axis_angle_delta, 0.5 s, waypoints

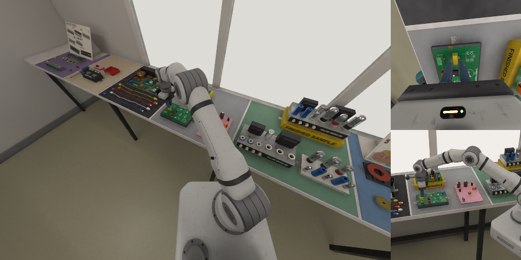R 676 329 71, 0 0 -100, 87 -49 0, 16. Base. Head 0 53. Camera -2 151 682, 60 0 -80, 0 -100 0

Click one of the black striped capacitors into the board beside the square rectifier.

position: -5.5 -17.4 1.7; rotation: -0.13 0.24 -0.96 0.1; gripper: 2.5
base: 0.0 0.0 0.0
